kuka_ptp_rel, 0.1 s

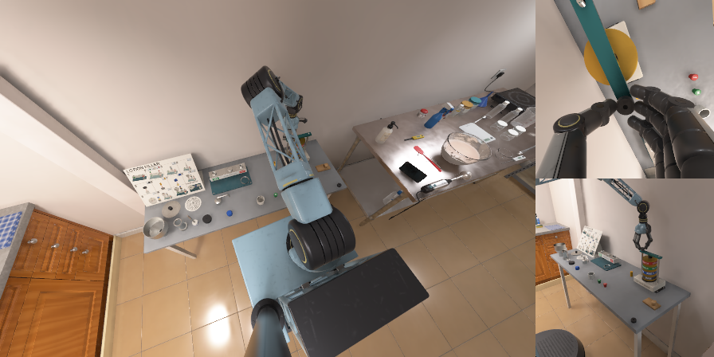R joints 1 71 -40 77 52 50 154, 788 -318 286, 1 0 -100, -87 48 -1, 27, tips 0 -25 176, 30 16 177, 0 25 179, -30 17 177. Torso joints 845. Camera 3 176 1202, 48 -20 -85, -39 -92 0

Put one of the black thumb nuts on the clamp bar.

PTP_REL {A1 0.35, A2 -0.43, A3 0.87, A4 0.24, A5 -0.88, A6 -0.54, A7 -4.15}
GRIP(28.7)
SET_index({index_x 0.0, index_y 2.3, index_z 0.0})
SET_ring({ring_x 0.0, ring_y 2.2, ring_z 0.0})
